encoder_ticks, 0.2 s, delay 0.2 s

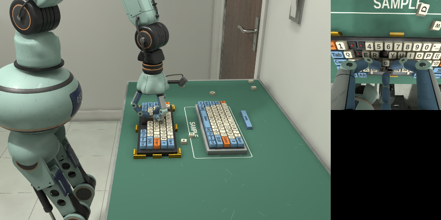R joints 30 34 117 5 26 84, 374 -219 42, 0 0 -100, -49 -87 0, 23, tips 0 -20 132, 17 10 133, -17 10 132. Torso joints 318. Base. Camera 380 -1203 540, 3 90 -43, 100 -3 0
2388,2433,3378,2109,2343,3009,23,0,-20,132,17,10,133,-17,10,132,318,0,0,2048

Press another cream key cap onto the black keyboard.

2382,2436,3366,2107,2350,3017,9,0,-12,132,10,6,133,-9,6,133,318,0,0,2048
